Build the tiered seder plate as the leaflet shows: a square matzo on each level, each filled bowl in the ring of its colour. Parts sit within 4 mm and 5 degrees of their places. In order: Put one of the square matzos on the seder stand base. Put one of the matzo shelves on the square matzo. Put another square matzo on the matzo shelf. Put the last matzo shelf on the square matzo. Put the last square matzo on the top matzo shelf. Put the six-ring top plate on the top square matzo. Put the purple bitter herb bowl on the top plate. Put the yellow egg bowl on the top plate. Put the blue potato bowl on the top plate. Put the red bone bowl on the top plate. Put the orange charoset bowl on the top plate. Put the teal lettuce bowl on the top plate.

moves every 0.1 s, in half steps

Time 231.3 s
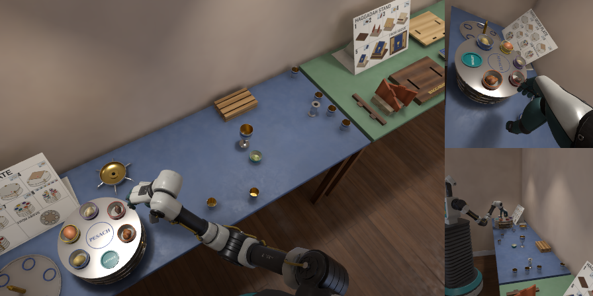C559 R439767347501600498403502523072t515504624i521590625m504590625r487591622l472593608e514766312

R575518570499550496500
R576522568499548496500
R577522565499548496500
R577522563500548497500
R578524561502548496500
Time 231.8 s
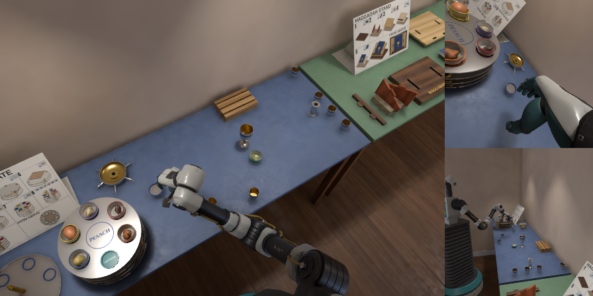C559 R459773365503600496422505562072t515504624i521590625m504590625r487591622l472593608e533771324

R581526561500548494500
R579524563500548494500
R578524561502548496500
R580524560502550496500
R580524557502548496500
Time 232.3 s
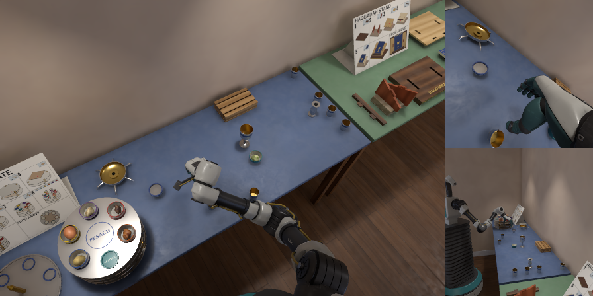C559 R477780380504600495452507587072t515504624i521590625m504590625r487591622l472593608e553769334

R581524556503548497500
R583526557504548496500
R581524556504548496500
R583524554503548497500
R585524555503550497500
